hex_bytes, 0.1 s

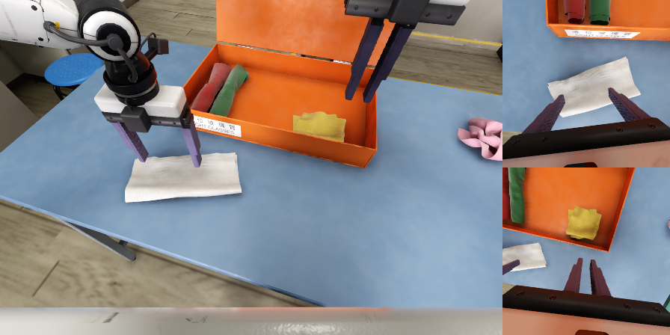R 184 251 333, -1 100 -3, 98 1 -21, 19. L -173 393 303, 0 100 1, 99 0 -12, 108. Base. Head 0 55. Camera 461, 0 82 57, 100 0 0

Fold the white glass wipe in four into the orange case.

80B85F7F67FB818763D497F883882E8047FF77B283800800800800800
